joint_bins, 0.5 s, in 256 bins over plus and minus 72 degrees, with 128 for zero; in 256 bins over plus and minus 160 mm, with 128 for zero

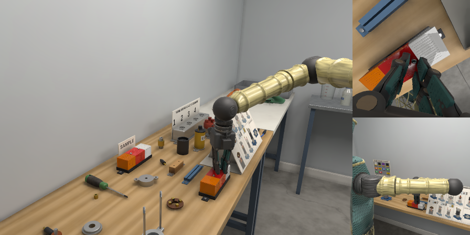R joints 84 64 78 124 78 77 113, 579 -276 937, 0 0 -100, -77 -63 0, 17. Torso joints 772. Camera 284 647 1435, 45 -84 -31, -88 -48 3

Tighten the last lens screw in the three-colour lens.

133 130 122 129 128 126 31 40 128
